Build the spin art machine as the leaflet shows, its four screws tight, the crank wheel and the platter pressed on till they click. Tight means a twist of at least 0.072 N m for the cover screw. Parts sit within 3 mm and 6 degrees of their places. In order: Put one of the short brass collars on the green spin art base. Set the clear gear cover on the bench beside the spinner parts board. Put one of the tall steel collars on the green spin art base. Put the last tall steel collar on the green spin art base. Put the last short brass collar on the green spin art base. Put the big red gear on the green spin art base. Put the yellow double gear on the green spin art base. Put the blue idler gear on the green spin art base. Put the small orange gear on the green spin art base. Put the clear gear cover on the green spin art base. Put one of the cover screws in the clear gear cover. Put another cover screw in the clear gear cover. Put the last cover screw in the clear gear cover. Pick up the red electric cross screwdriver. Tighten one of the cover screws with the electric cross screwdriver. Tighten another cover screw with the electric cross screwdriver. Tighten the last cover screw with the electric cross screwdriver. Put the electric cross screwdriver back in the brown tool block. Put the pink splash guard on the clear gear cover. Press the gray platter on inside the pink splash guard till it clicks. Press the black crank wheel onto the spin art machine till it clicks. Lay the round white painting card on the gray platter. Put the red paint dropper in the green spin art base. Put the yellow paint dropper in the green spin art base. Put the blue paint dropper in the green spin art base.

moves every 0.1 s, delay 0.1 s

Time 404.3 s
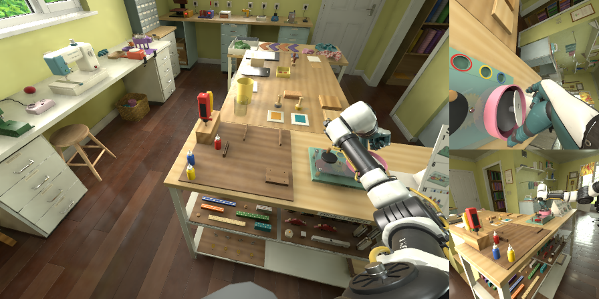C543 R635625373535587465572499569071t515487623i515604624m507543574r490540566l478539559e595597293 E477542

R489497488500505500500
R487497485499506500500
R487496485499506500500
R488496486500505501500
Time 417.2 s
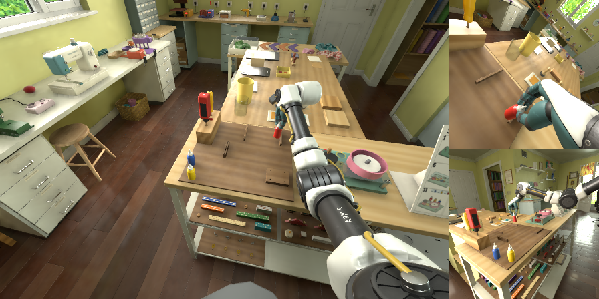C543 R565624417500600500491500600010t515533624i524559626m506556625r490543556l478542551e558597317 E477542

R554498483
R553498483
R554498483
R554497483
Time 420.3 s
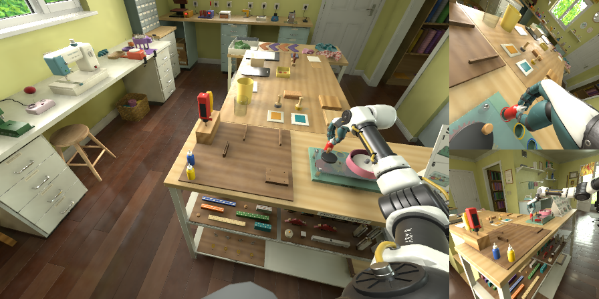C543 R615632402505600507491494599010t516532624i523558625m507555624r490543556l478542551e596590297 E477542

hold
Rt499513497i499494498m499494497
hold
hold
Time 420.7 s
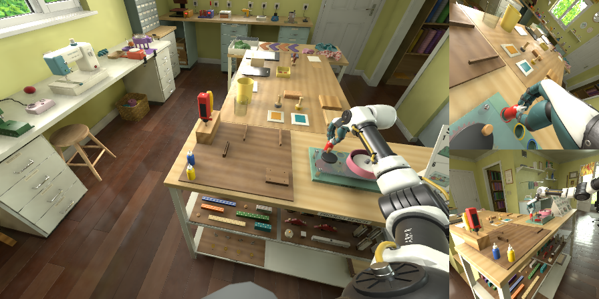C543 R615632402505600507491494599010t516532624i523558625m507555624r490543556l478542551e597590296 E477542

R498502498499500499500
R497505498
R498506499
R499505499
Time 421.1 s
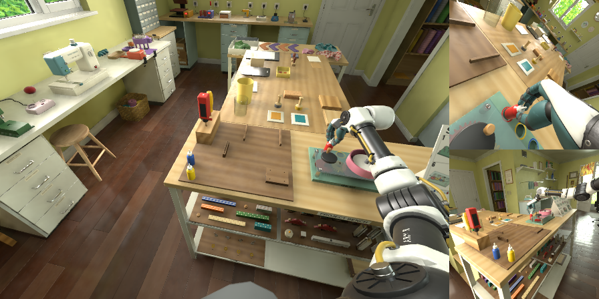C543 R615633402505600506491495599010t515532624i523558625m506555625r490543556l478542551e596591297 E477542

R499504498
R499503498
R499501498
hold
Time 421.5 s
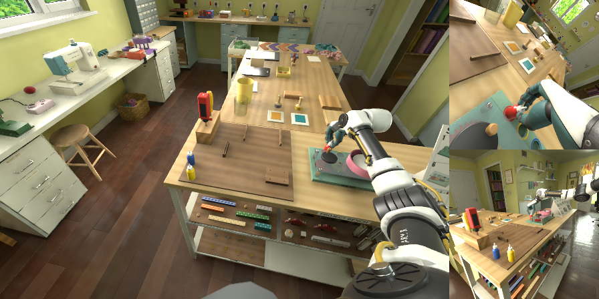C543 R615636402505600506491495599010t515532624i523558625m506555625r490543556l478542551e595592297 E477542

hold
hold
Rt500507498i500497499m500497499
Rt500501500i500499500m500499500
Rt500498500i500502500m500502500
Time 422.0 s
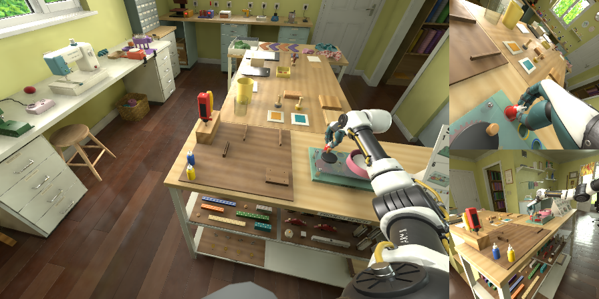C543 R615636402505600506491495599010t515532624i524559625m506556625r490543556l478542551e595592297 E477542

Rt500496500i500504500m500504500
Rt500493500i500508500m500511500r500499502l500499501
Ri500507500m500511500r500497503l501498505
Rt500498500m500507500r500498506l500499504
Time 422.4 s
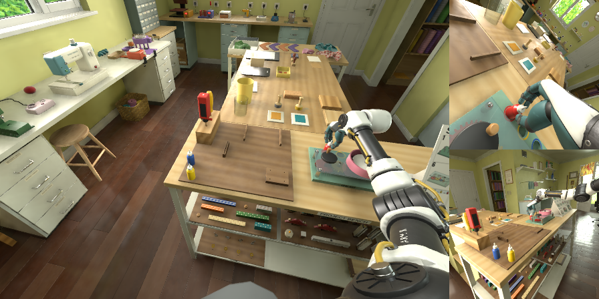C543 R615636402505600506491495599023t515526625i524565625m506564625r490542557l478541551e595592297 E477542

Rr500499504l501498504
Rl500499504
Rr500500502l501499504
Rr500500502
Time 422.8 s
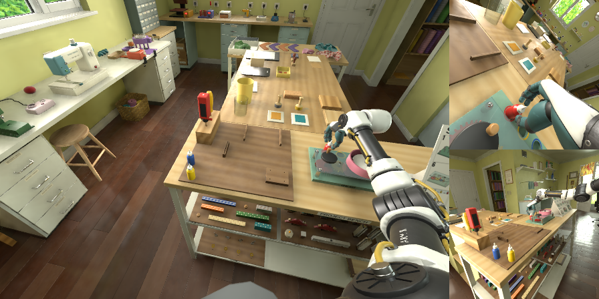C543 R615636402505600506491495599027t515525625i524568625m506568625r490540562l478539557e595592297 E477542

Rr500500502
Rr500500502l500500501
R499495498t500497500i500504500m500503500r500500502
R499479498r500500502
R497464498500499500500m500503500
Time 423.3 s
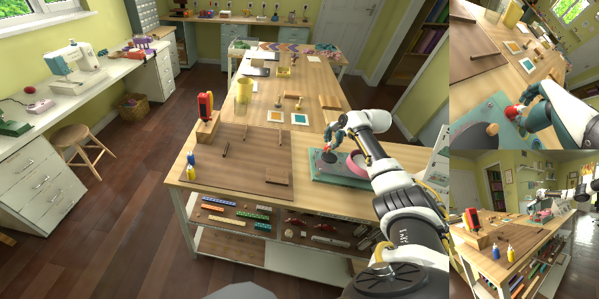C543 R615636402505600506491495599028t515525625i524569625m506569625r490540565l479539559e595592297 E477542

R482466495500496500500
R465479490500492500500
R452491487499489500500
R448496487499488500500
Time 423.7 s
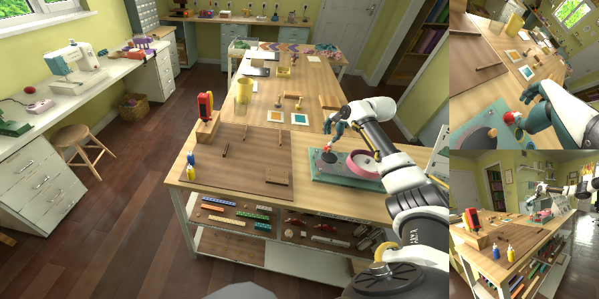C543 R608625400505600506485495599034t514523625i524572625m506572625r490540566l479539560e599588294 E477542

R444500486499487501500
R444501486499487501500
R444501486499486501500
R445500487499486500500
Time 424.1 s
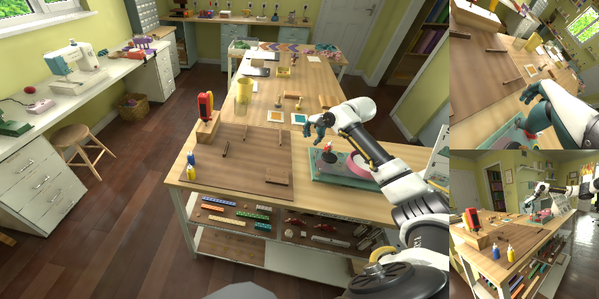C543 R585625395504600506468496595034t514523625i524572625m506572625r490540566l479539560e600591291 E477542

R444500487499487501500
R443500487498487501500
R444499486498487500500
R444499486499486500500
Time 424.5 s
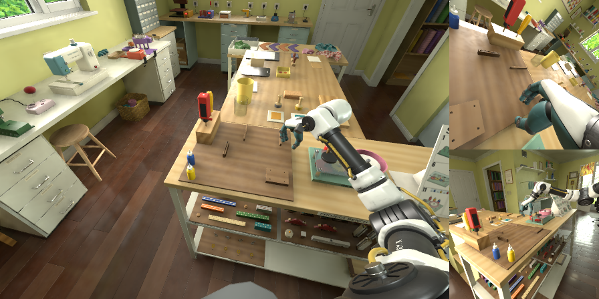C543 R562625390503600505451497587034t514523625i524572625m506572625r490540566l479539560e592600293 E477542

R444500486499486500500
R445500487499487500500
R445500487499487500500
R444500487499487501500
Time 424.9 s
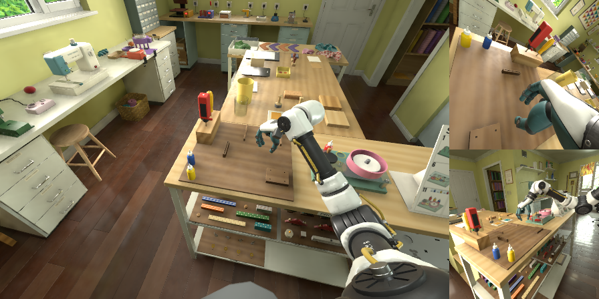C543 R540626385502600504435499576034t514523625i524572625m506572625r490540566l479539560e576611297 E477542

R444500486499487501500
R445500486499487500500
R445500486499487500500
R445500487499487500500
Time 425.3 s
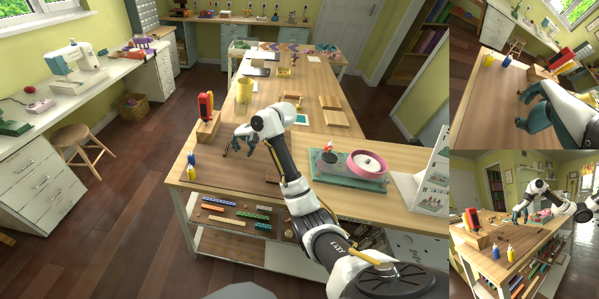C543 R517627380501600503421499562034t514523625i524572625m506572625r490540566l479539560e554618299 E477542

R445500486499487500500
R445500486499487500500
R444499486499487500500
R447499487500487500500
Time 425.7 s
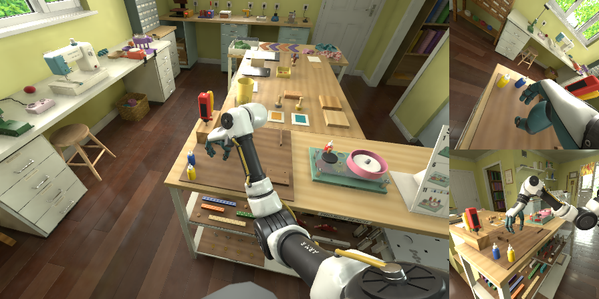C543 R494627375500600501411500546034t514523625i524572625m506572625r490540566l479539560e530619299 E477542

R458499489500490501500
R470499491500493501500
R482499495500496500500
R489499497500498500500
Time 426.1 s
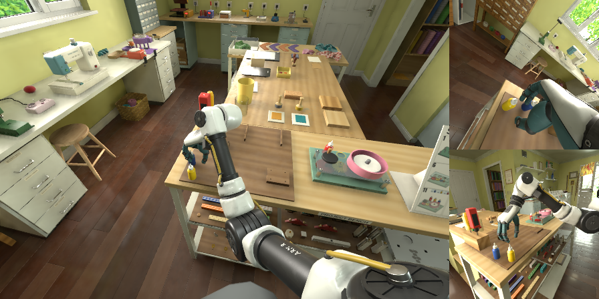C543 R476628371500600500405500532034t514523625i524572625m506572625r490540566l479539560e516616298 E477542

R493499497500498500500
R493498497500498500500
R493498497
R493499497500499500500
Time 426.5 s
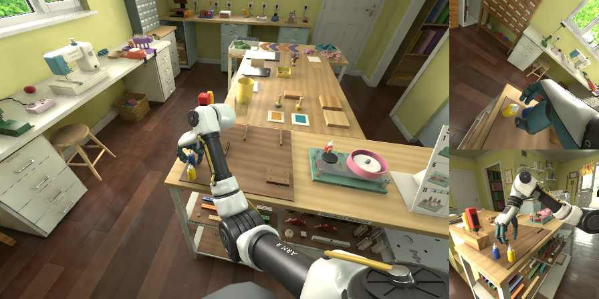C543 R473628370500600500404500529034t514523625i524572625m506572625r490540566l479539560e512615297 E477542

R495499498500499500500
hold
hold
hold
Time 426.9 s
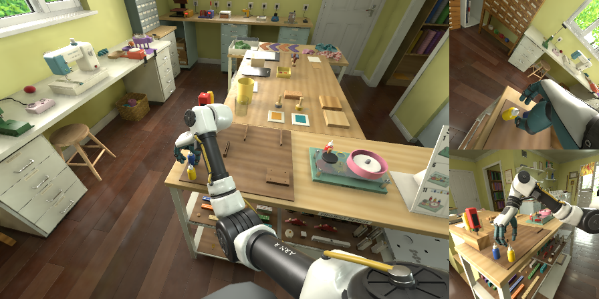C543 R471628370500600500404500528034t514523625i524572625m506572625r490540566l479539560e511614297 E477542

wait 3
R500499499
hold
hold
R500498499
hold
hold
R500509499
R500518499
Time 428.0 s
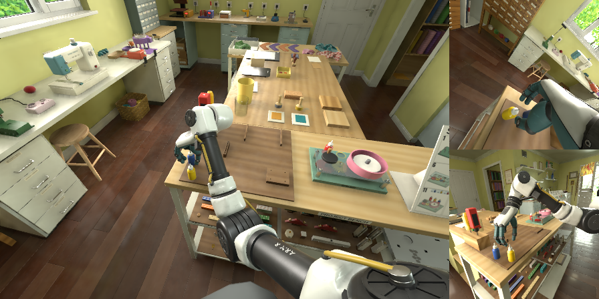C543 R471628370500600500404500528034t514523625i524572625m506572625r490540566l479539560e511614297 E477542

R500520498
R499515498
R499508499
hold
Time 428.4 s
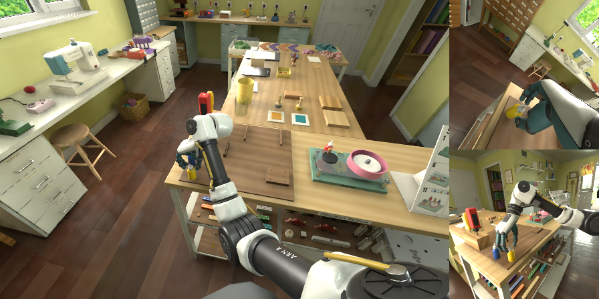C543 R471636370500600500404500528034t514523625i524572625m506572625r490540566l479539560e512617295 E477542

hold
R500498498
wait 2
Rt501506500i500496500m500496500
hold
Rt500506500i500496500m500495500
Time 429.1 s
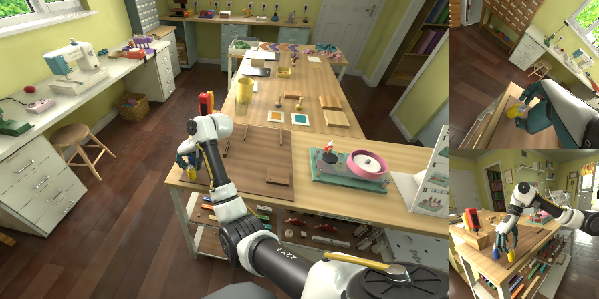C543 R471637370500600500404500528032t515524625i524571625m506571625r490540566l479539560e512617295 E477542

Rt500505500i500496500m500495500
Rt500504500i500496500m500495500
Rt500504500i500496500m500495500
Rt500505500i500495500m500495500
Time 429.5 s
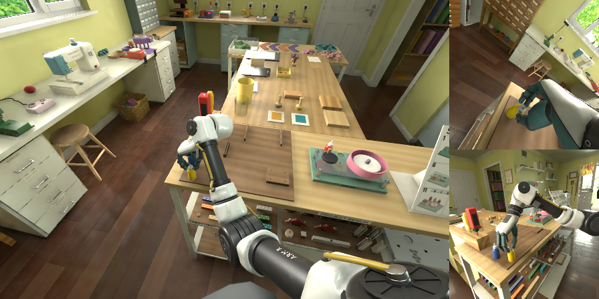C543 R471637370500600500404500528018t515531625i524565625m506564625r490540566l479539560e512617295 E477542

Rt500505500i500495500m500495500
Rt500500499i500495500m501500500
Rt500505498i500499499m500498499
Rt501511497i499497499m500496498r500500498l500501498
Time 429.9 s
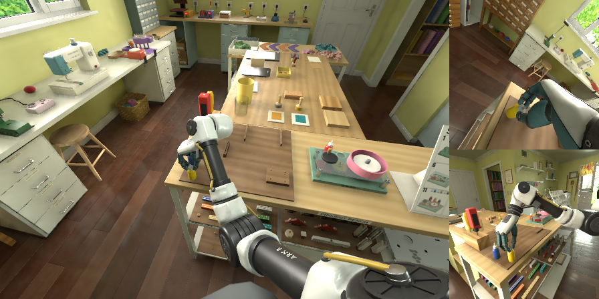C543 R471636370500600500404500528012t515533625i524561626m506561626r490540566l479539560e512617295 E477542

Rt501513497m499495498r500500497l501500497
Rt501511497i499496499r500500497l501501497
Ri499495498r500500497l501501497
Rr500500497
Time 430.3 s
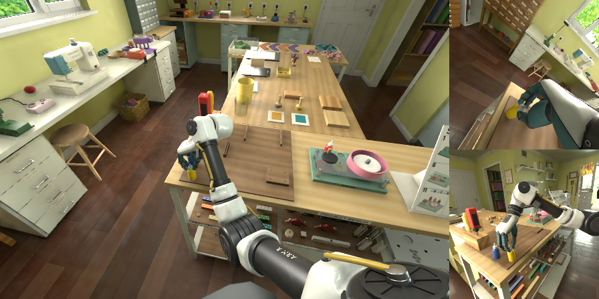C543 R471636370500600500404500528011t515535624i524562626m506561625r490540563l479539557e512617295 E477542

Rr500500497l500500498
hold
R499498499r500501497l500500498
R499493499
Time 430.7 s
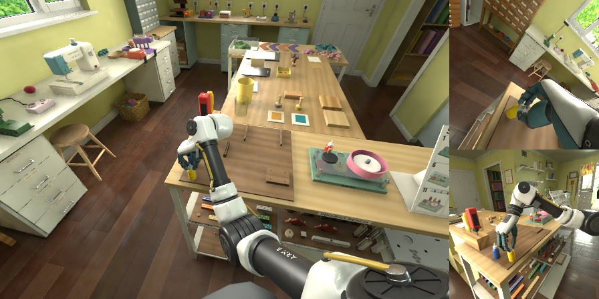C543 R471636370500600500404500528010t515536624i524561625m506561625r490540560l479540554e512617295 E477542

R499484499r500501498l500501498
R500466499
R502451499m500494498r499501498
R511448501i499494498l500501499
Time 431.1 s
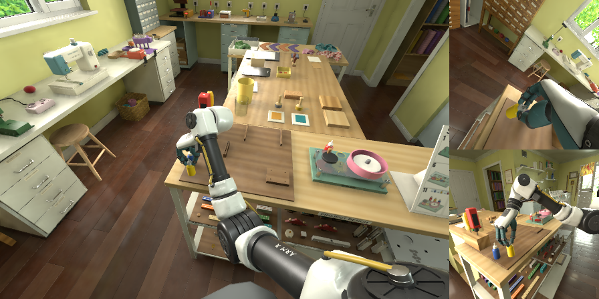C543 R471627370500600500404500528010t515536624i524562625m506561625r490541557l478541552e512615297 E477542

R521456503500502500500r499501499
R528473504500509500500t500511496m500494497r500501499
R532487504500516500500t500512496i499494498
R541496505499519500500
